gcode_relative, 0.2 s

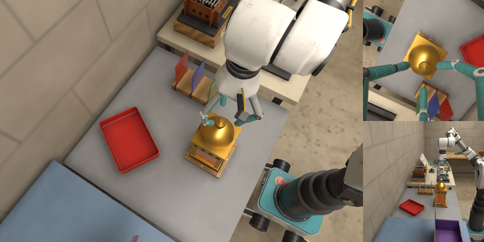R 441 96 308, 0 0 -100, 100 -5 0, 58, tips 0 -36 200, 30 17 200, -30 17 200. Base. Camera 409 376 872, 19 -35 -92, -88 -48 0

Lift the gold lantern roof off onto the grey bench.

G91 G1 X1.5 Y0.5 Z-9.0 A0.0 B0.0 C0.0 S51.3
M100 (thumb) 0.0 5.4 -0.2
M100 (index) -5.2 -3.2 -0.1
M100 (middle) 5.3 -3.2 -0.1
